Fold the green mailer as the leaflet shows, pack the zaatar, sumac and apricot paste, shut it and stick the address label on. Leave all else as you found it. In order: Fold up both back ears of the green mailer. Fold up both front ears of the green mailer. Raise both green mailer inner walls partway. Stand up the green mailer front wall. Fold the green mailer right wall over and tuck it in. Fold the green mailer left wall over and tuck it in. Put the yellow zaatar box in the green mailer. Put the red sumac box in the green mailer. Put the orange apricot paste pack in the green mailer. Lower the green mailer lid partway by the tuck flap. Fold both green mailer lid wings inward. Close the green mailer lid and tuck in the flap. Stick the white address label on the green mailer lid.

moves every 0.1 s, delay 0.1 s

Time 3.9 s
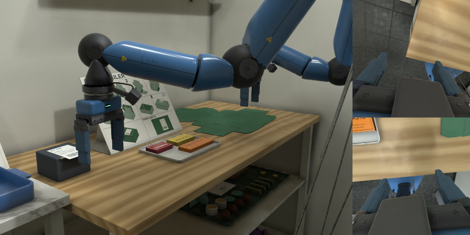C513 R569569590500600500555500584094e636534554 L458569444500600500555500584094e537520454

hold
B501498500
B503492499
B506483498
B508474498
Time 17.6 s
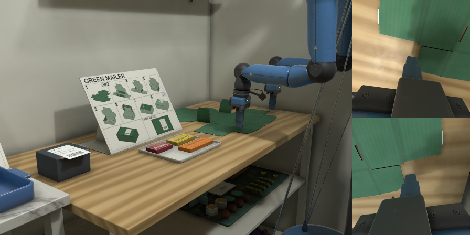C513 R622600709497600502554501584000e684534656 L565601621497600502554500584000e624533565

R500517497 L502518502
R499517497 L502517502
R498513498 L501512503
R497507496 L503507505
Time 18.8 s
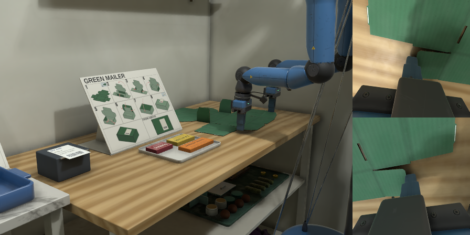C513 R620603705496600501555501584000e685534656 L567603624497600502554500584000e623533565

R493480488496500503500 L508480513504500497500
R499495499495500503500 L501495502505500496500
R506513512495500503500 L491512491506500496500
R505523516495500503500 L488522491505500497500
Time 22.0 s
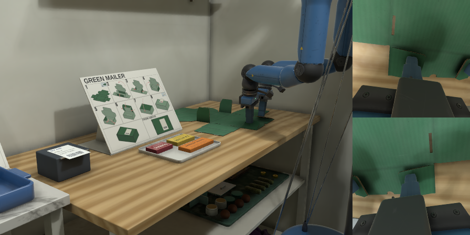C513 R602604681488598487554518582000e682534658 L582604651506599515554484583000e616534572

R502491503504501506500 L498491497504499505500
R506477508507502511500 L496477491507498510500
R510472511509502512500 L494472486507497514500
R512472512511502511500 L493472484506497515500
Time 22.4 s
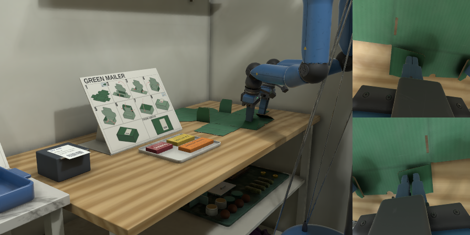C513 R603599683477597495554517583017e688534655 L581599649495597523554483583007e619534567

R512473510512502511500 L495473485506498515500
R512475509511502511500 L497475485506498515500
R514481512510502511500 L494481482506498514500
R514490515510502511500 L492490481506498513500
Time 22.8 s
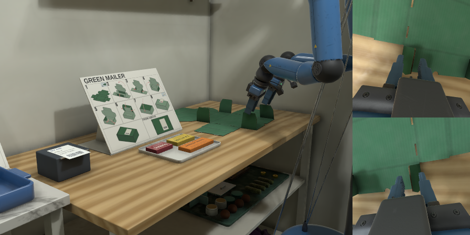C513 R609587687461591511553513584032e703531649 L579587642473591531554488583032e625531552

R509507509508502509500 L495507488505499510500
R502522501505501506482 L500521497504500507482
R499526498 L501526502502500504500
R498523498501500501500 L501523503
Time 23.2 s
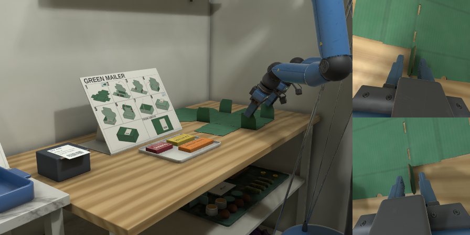C513 R612592690451585521554511584032e711528644 L578592638461584536555490583032e627528543

R499514499 L500513502
L500504500
hold
R501499499500500500486 L501499499500500500486
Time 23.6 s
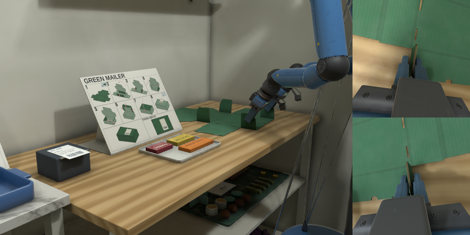C513 R611597690450584521554511584014e711528645 L578597639460584536555490583014e626529544

hold
hold
hold
R499500501499500499500 L499500501499500499500
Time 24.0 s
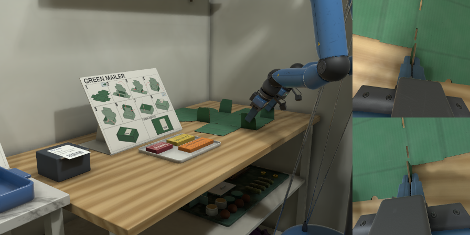C513 R611597690450584521554511584007e711528645 L578597638460584536554490583007e626529543

R497498502495500493500 L497498502496500493500
R495496503492500487500 L495496503492500487500
R493496505490500485500 L494495504490500485500
R493496506489500484500 L493496505489500484500
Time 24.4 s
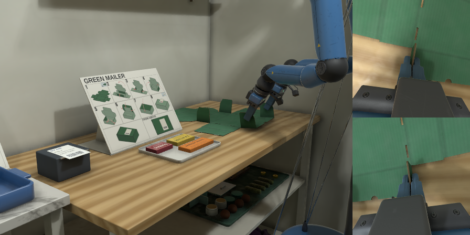C513 R610596690462591514555511583007e705530647 L577596639471591529553490584007e626530549

R493497505489500483500 L493497505489500484500
R493497504489500483500 L493497505489500484500
R493498504489500484500 L493498505489500484500
R492499505489500484500 L493499505489500484500
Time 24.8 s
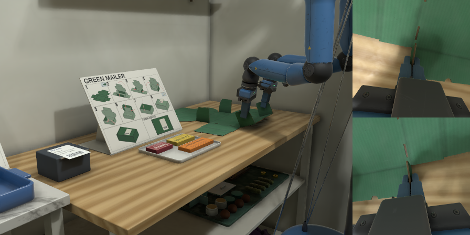C513 R607594693485599499558510581007e689534655 L573594642495599514551491586007e621533564

R492499505490499484500 L493499505489500484500
R493500504491499486517 L493500504491500486517
R498501501498500497500 L498501501498500498500
R505502497506500510500 L505502497506500510500
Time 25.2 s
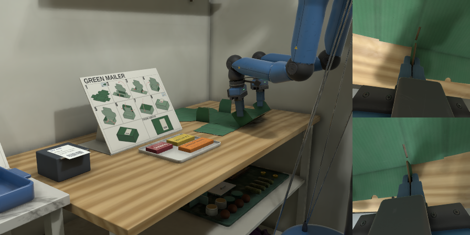C513 R604593695505599486559509580007e671533664 L570593644515599501549492587007e611534579

R510502494510500515500 L509503494510500515500
R509500494510500515500 L509501493510500515500
R504488498505499509500 L504489496506501508500
R500478503500497501500 L498478498501502500500
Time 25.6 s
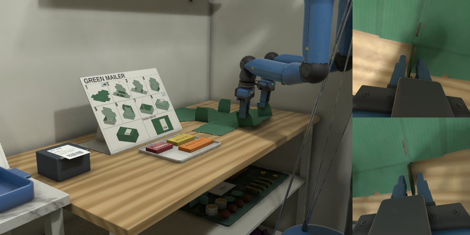C513 R608593692486599498558510581024e684534657 L574593641496599513551491586024e619534568

R498475505498497498500 L494474500499503497500
R499477508498497497476 L492477498498503497476
R505489523500498496500 L482489487496502499500
R510502538503499495500 L470502476494501501500
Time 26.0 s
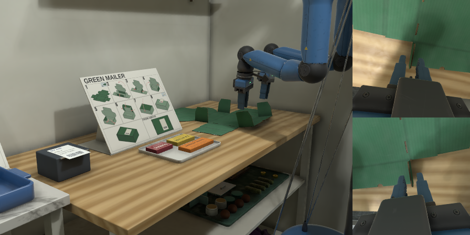C513 R607583696488599496554510584024e683534657 L570583640499599512554491583024e619534568

R512509544504500495500 L464509471494500502500
R511512545504500495500 L462512472494500502500
R508515545503500496500 L462515475495500501500
R505518544 L462518478497500501500
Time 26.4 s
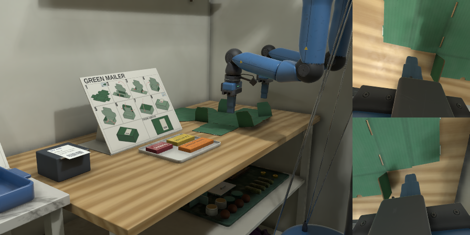C513 R612587715495600500554502584000e676534663 L555587628498600504555498584000e616534572

R503521543 L462521479
R502522542 L462522481
R499523541 L462523485
R496522536 L465522490
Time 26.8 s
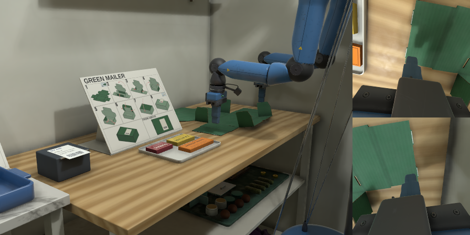C513 R613597734496600501554501584000e669532672 L538597619498600502555499584000e610534577

R496514522 L478514495
hold
hold
R501499499501500500500
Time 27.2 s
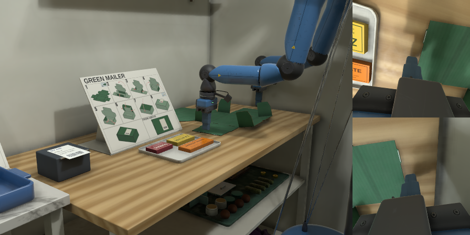C513 R611602742497600501554501584000e663530680 L530602617497600502555500584000e602533580

hold
hold
R496513501 L497508505
R493523501500501500500 L496515509
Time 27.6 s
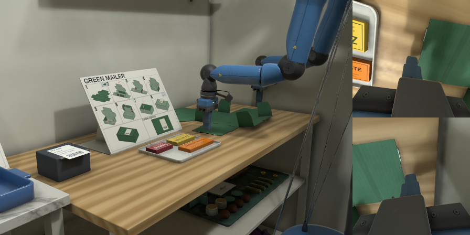C513 R612602742497600502554500584000e664530680 L530602617497600502555500584000e603533579

R493516497 L497514508
R495504494 L500511504
R497501494 L504506504
R498501495 L505501506
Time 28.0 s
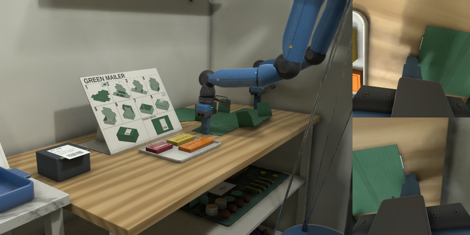C513 R609608741497600502555500584000e662529681 L530608620497600502555500584000e600532581

R499497496 L504501505
R498492496498500501500 L503500505
R497487495 L503496505
R496484493497499502500 L504491505502501499500
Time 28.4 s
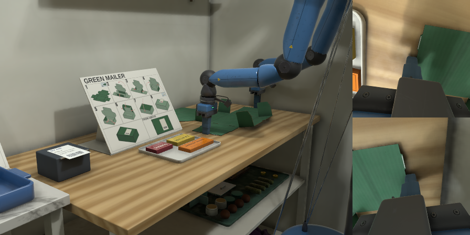C513 R609605741497600502555500583000e662529681 L530607621496600501555501584000e600532581

R494481489496499503500 L504486505503501498500
R493480486 L505484506503500498500
R490482482497500502500 L507481509503500498500
R491486483497500501500 L508479512503500498500
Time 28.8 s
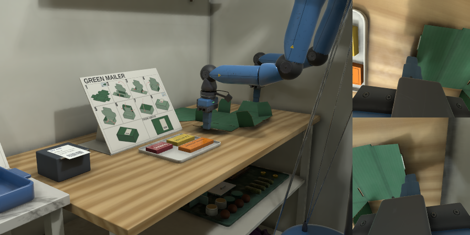C513 R607596738495600500555503583000e663530679 L531601622497600503555499584000e601532581

R500502498495499502500 L510481516503500498500
R512519516495500503500 L510486516503500498500
R515530521500500499500 L501500502504500497500
R512532517506499496500 L489516484504500497500
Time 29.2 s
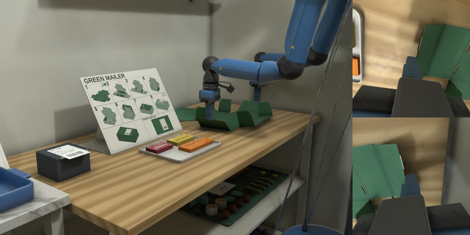C513 R609599740493600496555507583000e663529680 L534594627499600506555495583000e602533581

R506519509505499496500 L485526478499500501500
R502504502502500498500 L488529481494500505500
L494519489494500504500
hold
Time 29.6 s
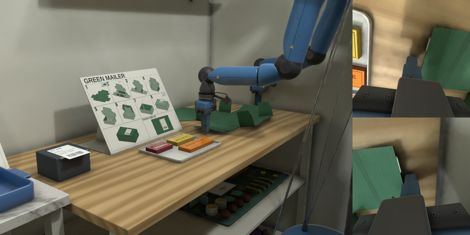C513 R611606743497600501555500584000e662529682 L529605619498600503555499583000e601532581

hold
hold
L500500500
hold
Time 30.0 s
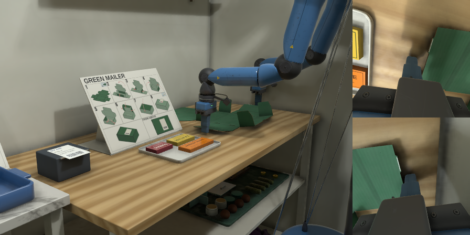C513 R611606743497600501555501584000e662529682 L529605619497600501555501583000e600532581

L499501499
hold
R500500500 L500500499
hold
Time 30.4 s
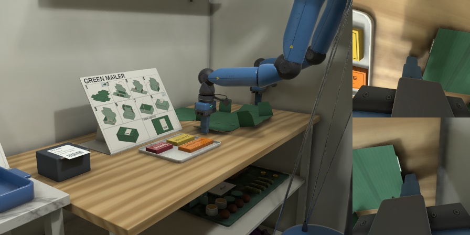C513 R611606743497600501555500584000e662529682 L529606618497600502555501583000e600532581

hold
R494499491494500505500 L505498507507500496500
R488496483488500509500 L510495514513500492500
R488487481488500508500 L511487517512500492500
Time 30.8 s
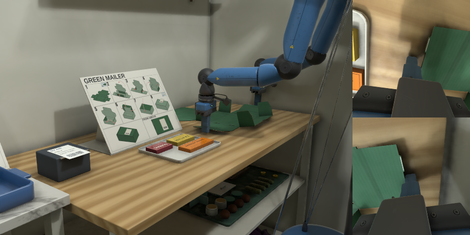C513 R609605741492600495554508583000e662529682 L530605621501600509555492583000e600532581

R488478480489500507500 L512479519510500493500
R487478476489498507500 L515477522511501493500
R486480476490496507500 L517478525511503493500
R484477480493492507500 L514477524510507496500
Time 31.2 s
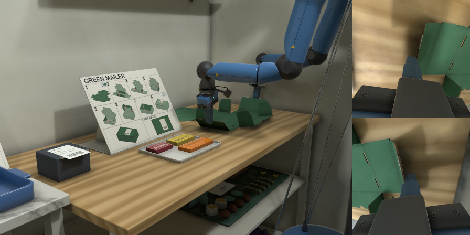C513 R604596732481596480552527581000e663529682 L535596627511596524554474580000e600532580

R484476479497488508500 L513475524509511501500
R486479479502486506500 L513478522505514505500
R487482480506485504500 L512482520502516507500
R486484481508485503500 L511485519500516509500
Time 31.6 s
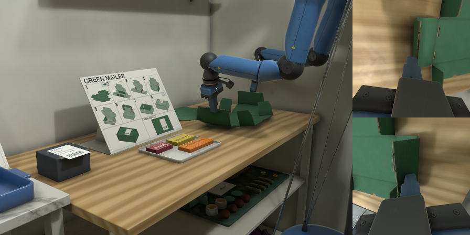C513 R598586724477594476534531589000e664530679 L540586638513594530568469566000e602533580

R486486482509485503500 L511487519499515509500
R487490484509484503500 L510490519499515509500
R487493485508484502500 L510493518499515509500
R487495485508485502500 L510495518499515508500
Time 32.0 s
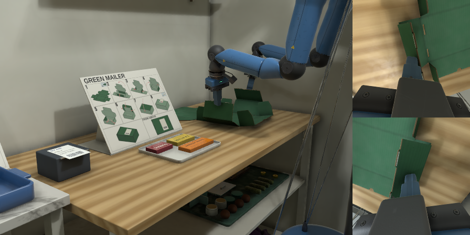C513 R592580717478596483510519598000e664531674 L545580646506596527586482548000e604533581

R487496485508485502500 L509496518498516508500
R487497485508484502500 L508497518498516508500
R487498485508484502500 L509498518499516508500
R487500485507484501500 L509500518498516507500
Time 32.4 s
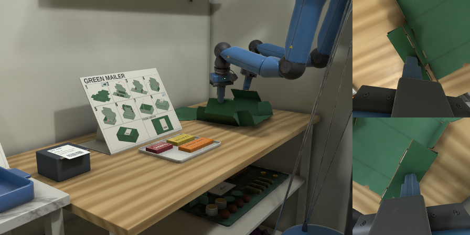C513 R586579710478597490485506599000e664531671 L549579654500597523596494526000e605533584

R488502485506484500500 L509502517497516505500
R488503486506484500500 L508503517497516505500
R488502487506485499500 L507503516498515505500
R493501492503490499500 L505501510499510503500
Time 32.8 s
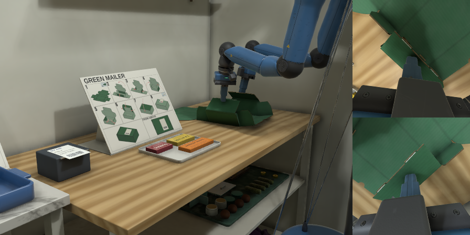C513 R580580703480598495462497592000e663531669 L553580661496598519600504501000e604532587

R497500497
hold
hold
hold
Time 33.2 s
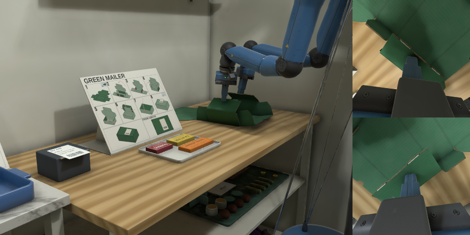C513 R579580702481598496456496590000e661531669 L554580663495598519600505495000e604532589

hold
hold
L501501501
hold
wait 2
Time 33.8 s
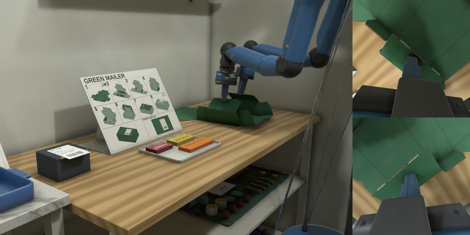C513 R579580702481598495456496590000e661531669 L554580663495598519600505496000e604532589

R504487508502493501500 L495488494500506501500
R508473515503486501500 L491476489499512502500
R506466512504483501500 L491471491499514503500
R503466503504483500540 L494472495499515503540
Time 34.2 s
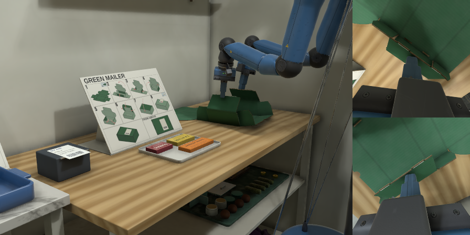C513 R581572706480598496444492583000e661531670 L551573660496598519598507484000e603532588

R507478485504484500540 L498477503498515502540
R513492468504485501540 L501487512497515501540
R520504456505487501540 L503507522494515500540
R524512451505488501538 L505527528492514499540
